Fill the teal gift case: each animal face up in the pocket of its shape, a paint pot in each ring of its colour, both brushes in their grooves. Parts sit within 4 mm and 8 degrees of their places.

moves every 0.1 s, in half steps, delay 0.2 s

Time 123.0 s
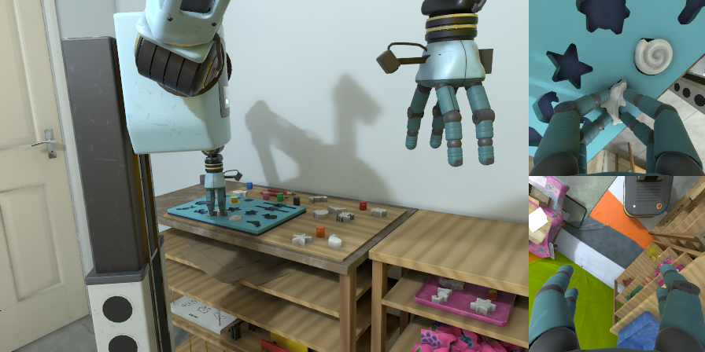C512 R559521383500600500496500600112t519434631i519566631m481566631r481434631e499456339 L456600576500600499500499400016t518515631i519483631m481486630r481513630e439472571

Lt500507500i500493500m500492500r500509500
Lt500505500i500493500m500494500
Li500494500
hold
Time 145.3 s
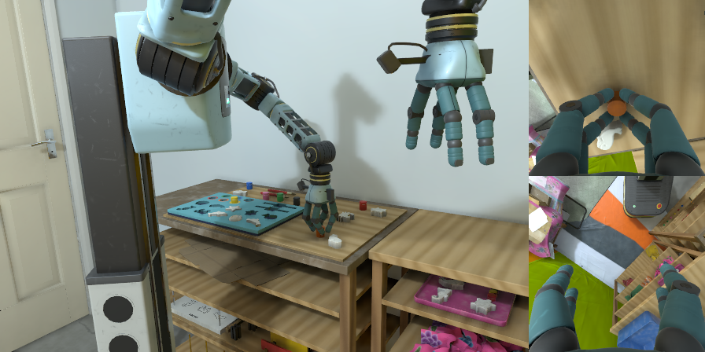C512 R559521383500600500496500600112t519434631i519566631m481566631r481434631e498456338 L536602529500600500580500560000t518508632i519491631m481490631r481509631e495504572

Lt500498499i500502499m500501499r500498499
Lt500495498i500507497m500506498r500494497
L501492498t500492496i500511494m500510495r500490494
L500476500t500491496i500514493m500513494r500487494
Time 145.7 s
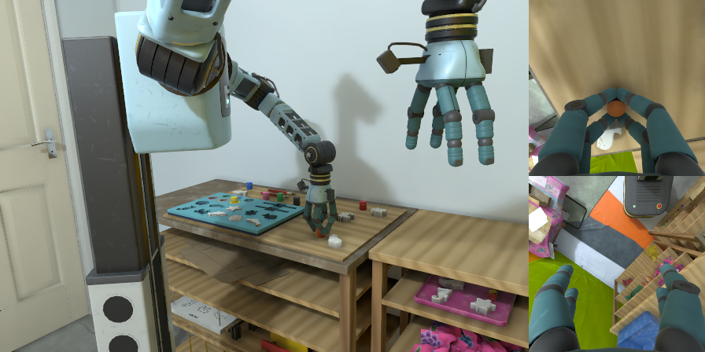C512 R559521383500600500496500600112t519434631i519566631m481566631r481434631e498456338 L536602529500600500580500560000t519506631i519493631m481492631r481506631e495504572

L495454509t500491495i500514493m500513494r500487494
L485440520
L461450546500500500500
L440470570t500492496r500488494
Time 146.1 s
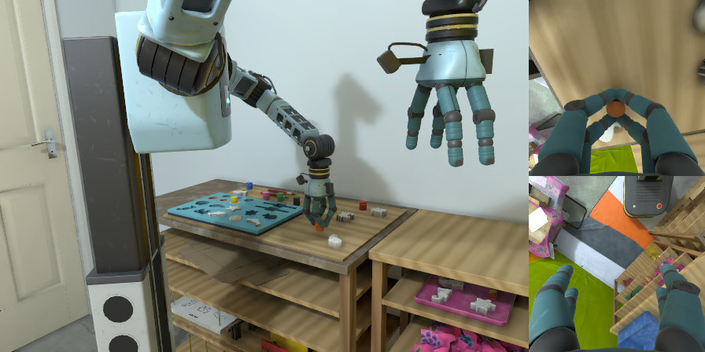C512 R559521383500600500496500600112t519434631i519566631m481566631r481434631e498456338 L535595531500600500580500560000t519505631i519493631m481493631r481505630e491500575

L421490594
L411498605
L407502610
L407502610e368448495
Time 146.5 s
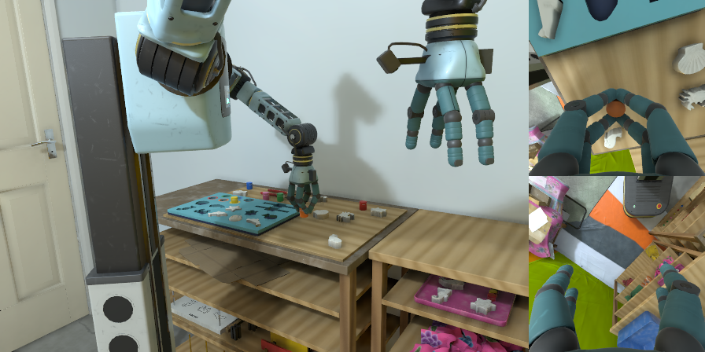C512 R558521383500600500496500600112t519434631i519566631m481566631r481434631e498456338 L519591549500600499580500560000t519505631i519493631m481494631r481505630e471493580

L409502611e381450484
L408502608e390454477
L407502610
L407504610
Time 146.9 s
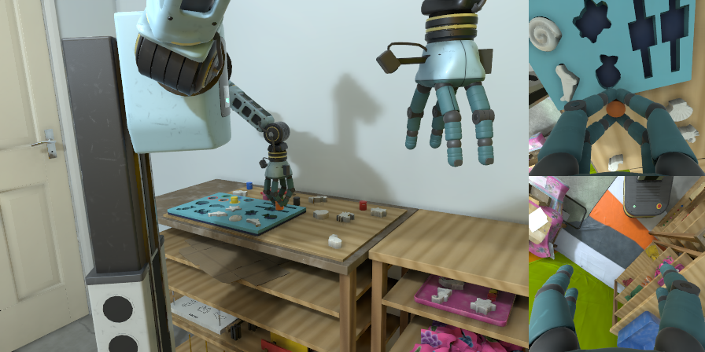C512 R558521383500600500496500600112t519434631i519566631m481566631r481434631e499455338 L504590568500600499580500560000t519505631i519493631m481494631r481505630e450484578

L407502610
L407502610
L407500610e457490479
L407500610e457504479
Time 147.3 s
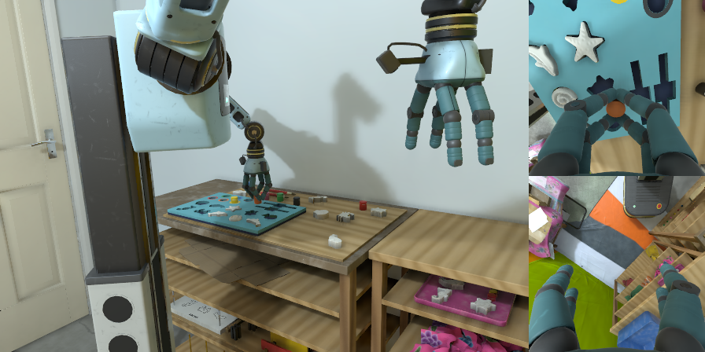C512 R558521383500600500496500600112t519434631i519566631m481566631r481434631e499455338 L486591588500600499580500560000t519505631i519493631m481494631r481505630e439478573

L407500610
L409502606
L418504599
L429510584
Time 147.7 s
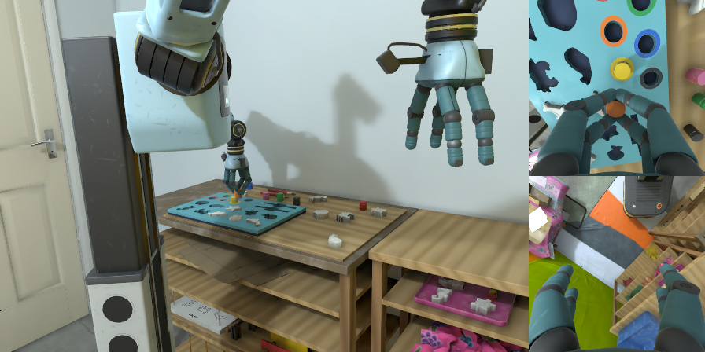C512 R558521383500600500496500600112t519434631i519566631m481566631r481434631e499456338 L468591609500600499580500560000t519505631i519493631m481494631r481505630e434479570

L450520559e499550504
L472528533e504546506
L492528512
L500520500502500501500
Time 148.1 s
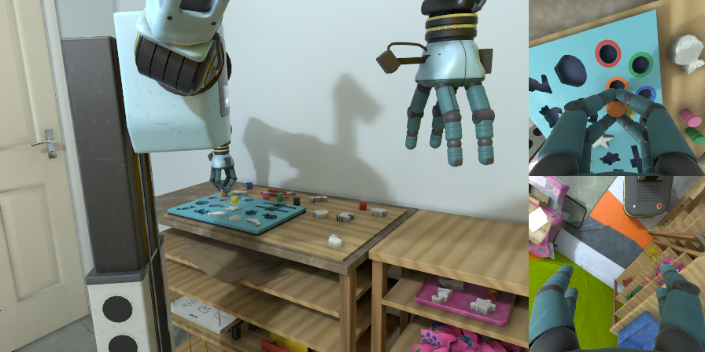C512 R558521383500600500496500600112t519434631i519566631m481566631r481434631e499456338 L456594622500600499580500560000t519505631i519493631m481494631r481505630e433486571

hold
hold
hold
hold
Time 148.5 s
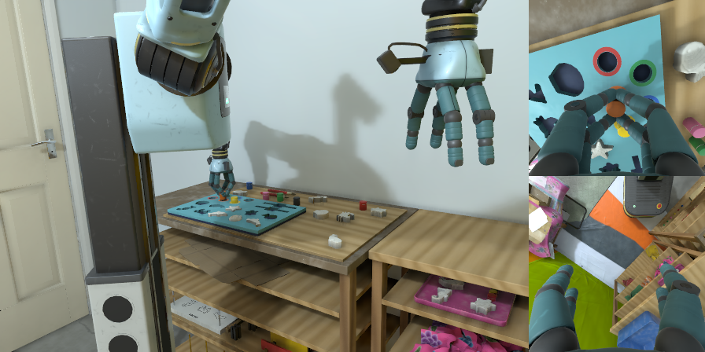C512 R559521383500600500496500600112t519434631i519566631m481566631r481434631e499456338 L456597622500600500580500560000t519505631i519493631m481494631r481505630e434487571

hold
hold
L504498495
L504496495
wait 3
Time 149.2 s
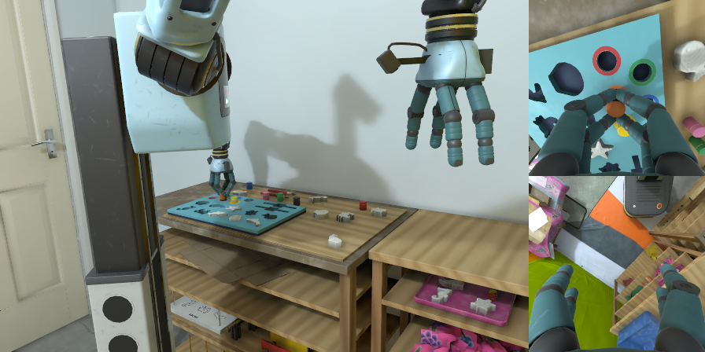C512 R559521383500600500496500600112t519434631i519566631m481566631r481434631e499456338 L456597622500600500580500560000t519505631i519493631m481494631r481505630e434487571

L501500496
L501504496
L503510497
L503516497
L503516497
L501512496m500512494
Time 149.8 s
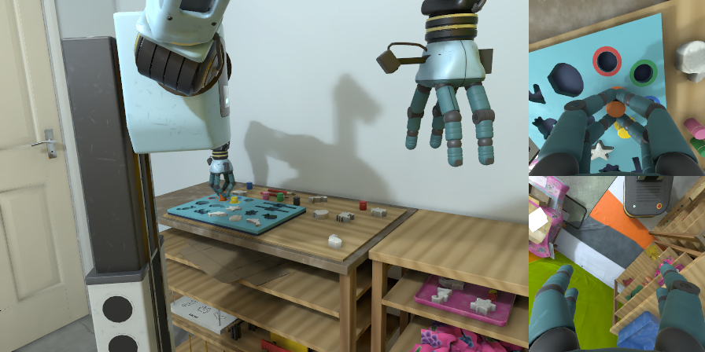C512 R559521383500600500496500600112t519434631i519566631m481566631r481434631e499456338 L456598622500600500580500560000t519505631i519493631m481494631r481505630e435488572

Lt500496498i500508496m500507497r500493497
Lt500505500i500499499m500498499r500503499
Lt500510500i500492500m500492500r500510500
Lt500510500i500491500m500492500
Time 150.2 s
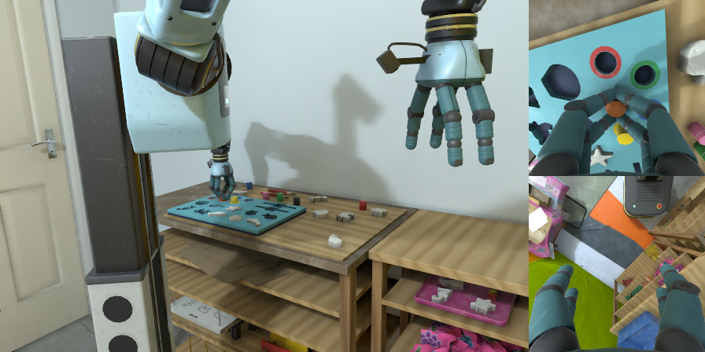C512 R559521383500600500496500600112t519434631i519566631m481566631r481434631e499456338 L456600622500600500580500560000t519506631i519493631m481493631r481506631e436489572

Li500491501m500492501r500508501
hold
Li500498500
Lm500499500
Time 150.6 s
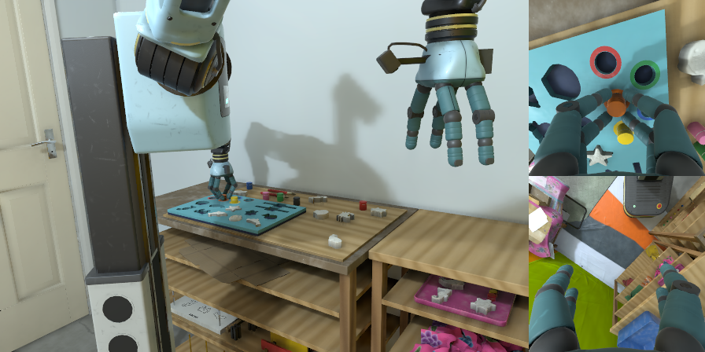C512 R559521383500600500496500600112t519434631i519566631m481566631r481434631e499456338 L456600622500600500580500560016t519516631i519484631m481484631r481515631e436489572

Li500501500
Lm500501500
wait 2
L504490495
L506480494500502500500t500506500i500493500m500493500r500507500
L520464486500506500500t500518500i500481500m500481500r500519500
L536456474500512500500t500518500
L567466458500524500500
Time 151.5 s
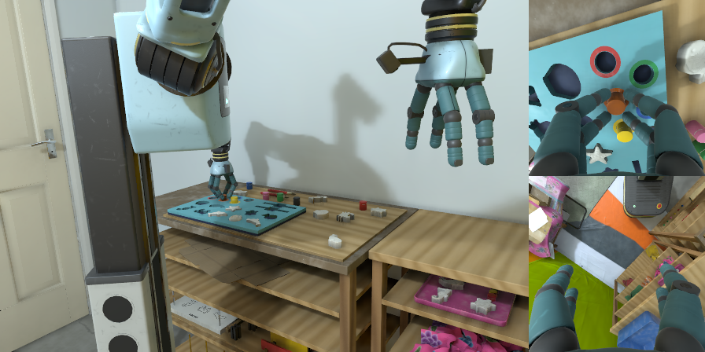C512 R559521383500600500496500600112t519434631i519566631m481566631r481434631e499456338 L457598622500600500580500560021t519519631i519482631m481482631r481518631e435487572

L596482442500534500500t500505500e514490507
L616494432500540500500e527500514
L625498426500544500500e535502516
L625500425500544500500e544508519
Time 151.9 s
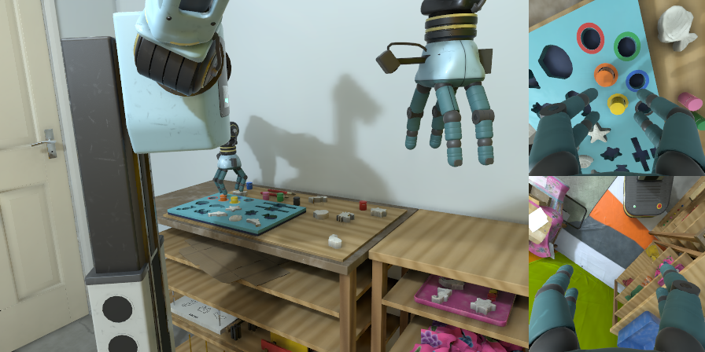C512 R558521383500600500496500600112t519434631i519566631m481566631r481434631e499456339 L472592613500600500590500543052t519535631i519466631m481466631r481534631e437483573

L626500423500544500500e550512519
L626500423500544500500e554522521
L626500423500546500500
L627500425500546500500
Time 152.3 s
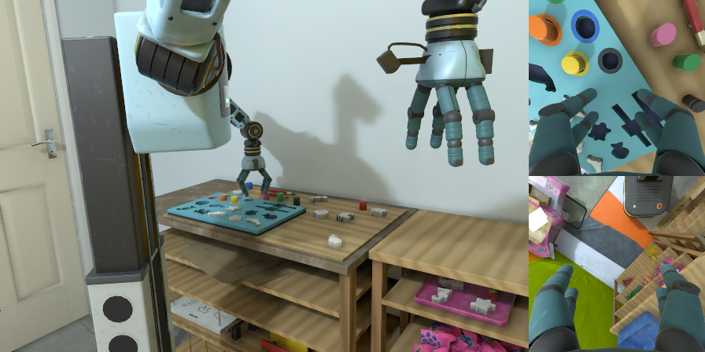C512 R559521383500600500496500600112t519434631i519566631m481566631r481434631e498456338 L493592602500600500598500519053t519535631i519466631m481466631r481534631e447485577

L625502425498544499500
L625502425498544499500
L625502425500544500500
L625502425500544500500
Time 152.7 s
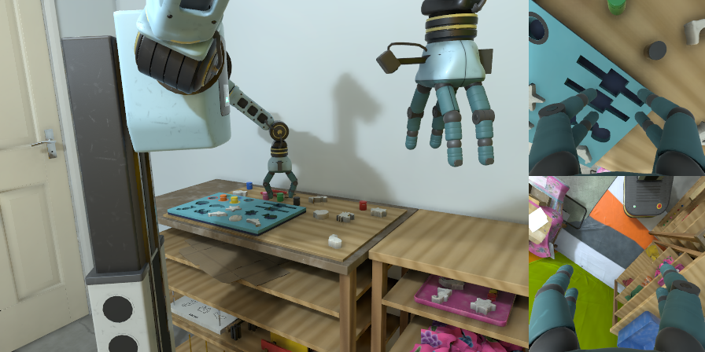C512 R559521383500600500496500600112t519434631i519566631m481566631r481434631e499455338 L519592587500600500599500487053t519535631i519466631m481466631r481534631e462489580

L626502423500544500500
L625504425501544498500
L623508426501544498500
L611514435501540498500
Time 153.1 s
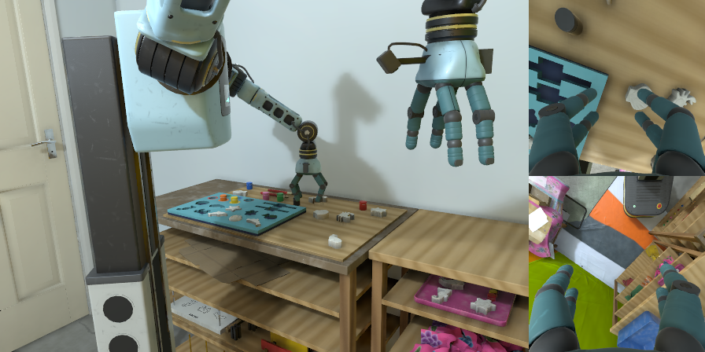C512 R559521383500600500496500600112t519434631i519566631m481566631r481434631e499455338 L539592576499600500593501463053t519535631i519466631m481466631r481534631e481495578

L593518443500534500500
L564518463501522498500
L535514478501512498500
hold
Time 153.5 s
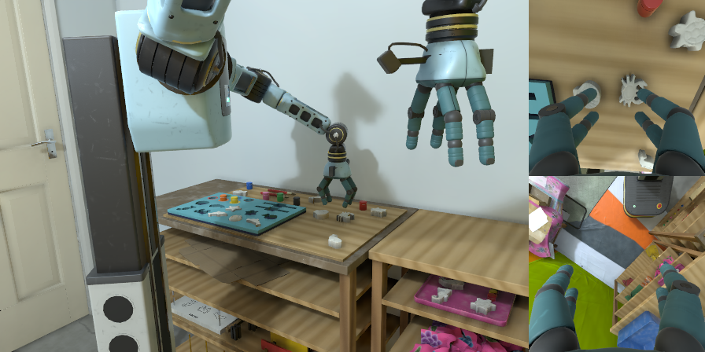C512 R559521383500600500496500600112t519434631i519566631m481566631r481434631e498455338 L559595564499600500581501441053t519535631i519466631m481466631r481534631e498500572

L505504498
hold
hold
hold
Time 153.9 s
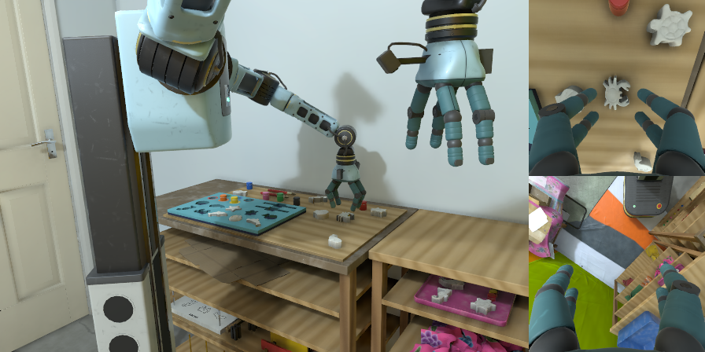C512 R558521383500600500496500600112t519434631i519566631m481566631r481434631e498455338 L561596563500600500579500439053t519535631i519466631m481466631r481534631e499501571

hold
hold
L500504500
hold
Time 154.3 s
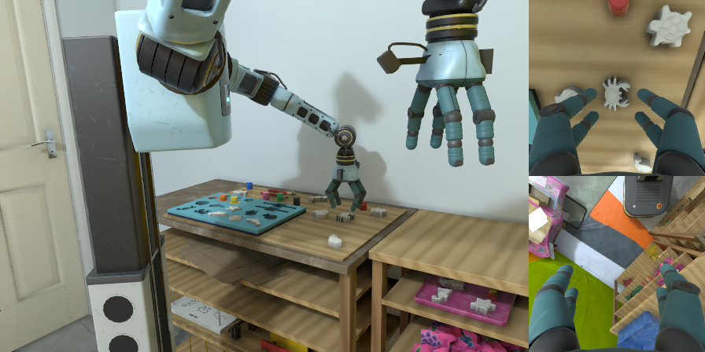C512 R559521383500600500496500600112t519434631i519566631m481566631r481434631e498455338 L561596563500600500579500439053t519535631i519466631m481466631r481534631e499501571

hold
hold
L503514499e494494504
L503524499
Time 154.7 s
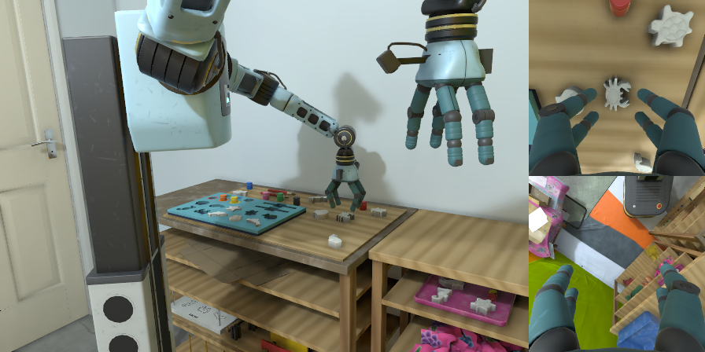C512 R559521383500600500496500600112t519434631i519566631m481566631r481434631e498455338 L561596563500600500579500439053t519535631i519466631m481466631r481534631e499501571

L503534499
L503536499500502500500
L501530498
L503522499t500495500i500505500m500505500r500495500
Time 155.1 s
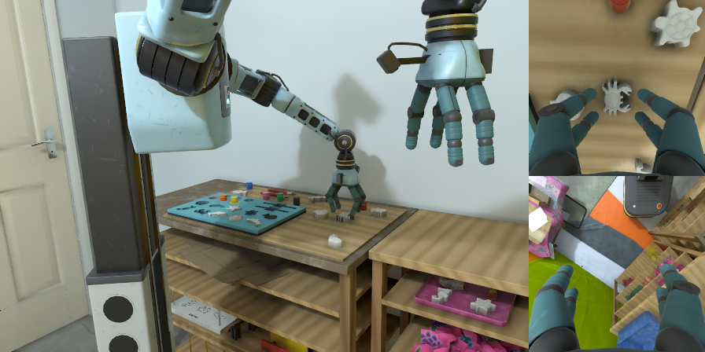C512 R559521383500600500496500600112t519434631i519566631m481566631r481434631e498456338 L561602564500600500579500438053t519535631i519466631m481466631r481534631e501502569

L503514499
Lt500495500i500505500m500505500r500495500
Lt500495500i500505500m500505500r500495500
Lt500498499i500504499
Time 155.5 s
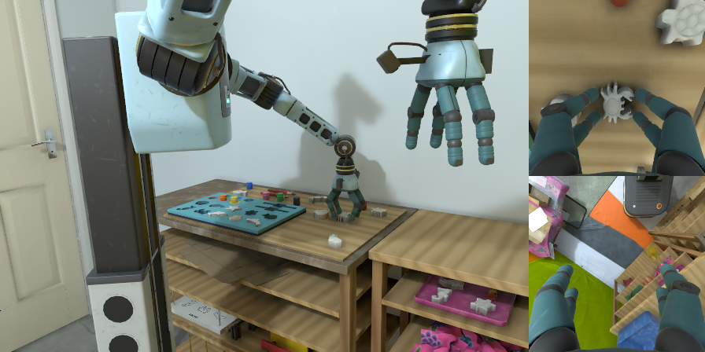C512 R559521383500600500496500600112t519434631i519566631m481566631r481434631e498456338 L561604564500600500579500438044t519530631i519470631m481470631r481530631e502504569

Lt500494499i500510498m500509498r500491498
Lt500491498i500516496m500515496r500485496
Lt500489498i500517496m500517496r500483496
Lm500516496r500484496
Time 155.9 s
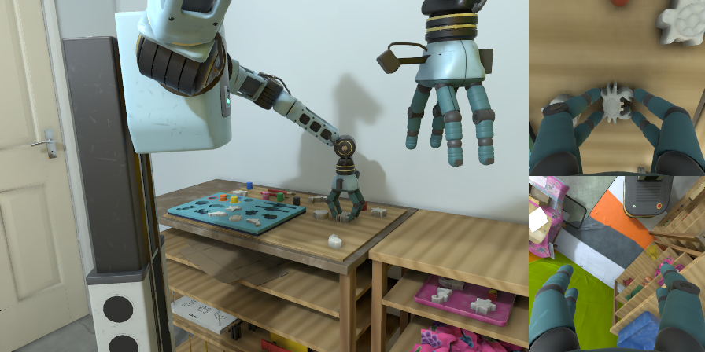C512 R559521383500600500496500600112t519434631i519566631m481566631r481434631e498456338 L561604564500600500579500438040t519528631i519472631m481472631r481528631e502504569

L501492496
L501476498500498500500
L491452501500496500500
L478438503500490500500
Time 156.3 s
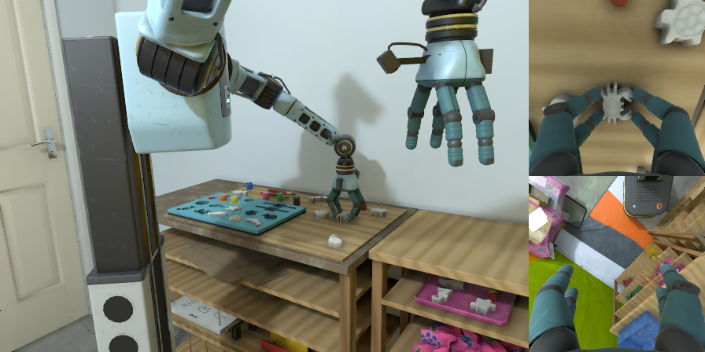C512 R559521383500600500496500600112t519434631i519566631m481566631r481434631e498456338 L561602563501600500579500438039t519528631i519472631m481472631r481528631e501503569

L448448510499480502500
L418470516499468502500
L392490524499460502500
L379498526499454502500
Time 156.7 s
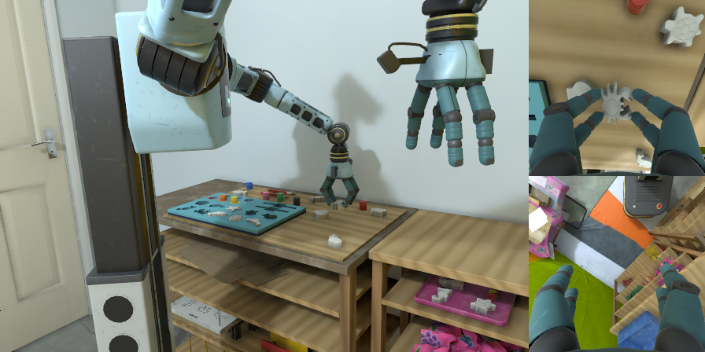C512 R559521383500600500496500600112t519434631i519566631m481566631r481434631e498456338 L552592565501600500585500448039t519528631i519472631m481472631r481528631e490497575

L373502526499452502500
L370502527499450502500
L370504527499450502500
L370502527499450502500e380464497
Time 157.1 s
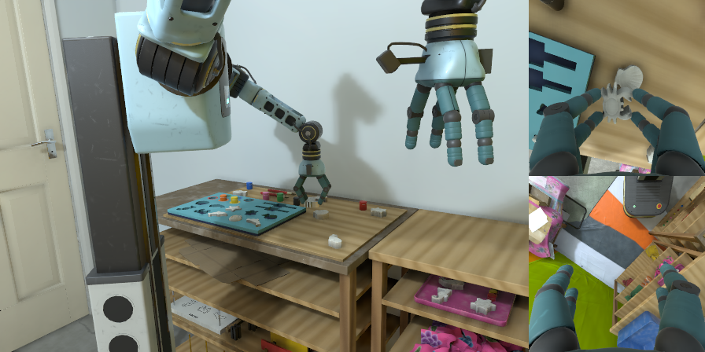C512 R558521383500600500496500600112t519434631i519566631m481566631r481434631e498456338 L529592570501600500597499475039t519528631i519472631m481472631r481528631e470492580

L371502525499450502500e382464485
L371502525499452502500e388462476
L371504525499452502500e397462469
L370504527499452502500e401460462
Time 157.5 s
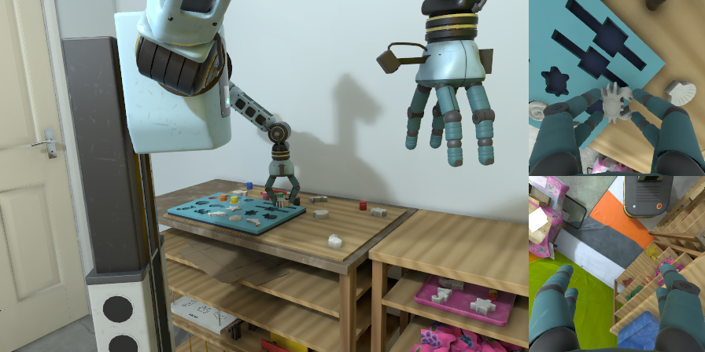C512 R558521383500600500496500600112t519434631i519566631m481566631r481434631e499456338 L502592576501600500599499511039t519528631i519472631m481472631r481528631e450486578

L373502526499450502500e409460456
L373502526499450502500e415462452
L373502526499452502500e426464451
L373502526499452502500
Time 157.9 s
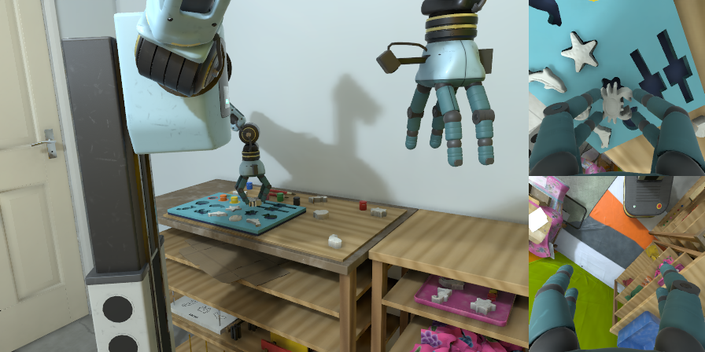C512 R558521383500600500496500600112t519434631i519566631m481566631r481434631e499456339 L481592581501600500593499538039t519528631i519472631m481472631r481528631e434479570

L373502524499452502500e462458464
L376504523499452502500e488456479
L385506522501456503500e505460491
L401510519501462503500e509478499
